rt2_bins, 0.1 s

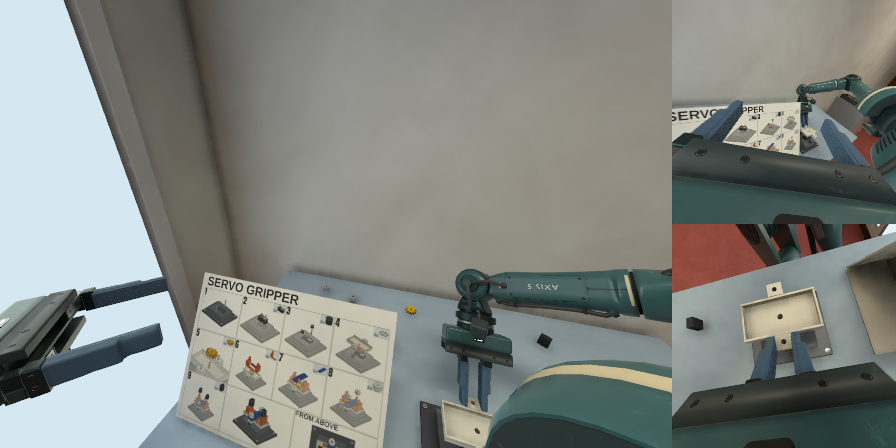R 217 -394 895, -43 44 -79, 71 70 0, 21. L 400 49 1164, 9 -99 -7, -99 -9 12, 110. Base. Camera 111 -44 1360, 81 -44 -39, -48 -88 0

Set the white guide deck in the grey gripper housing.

0 128 129 126 128 128 128 253 128 128 128 128 128 128 0 128 128 128
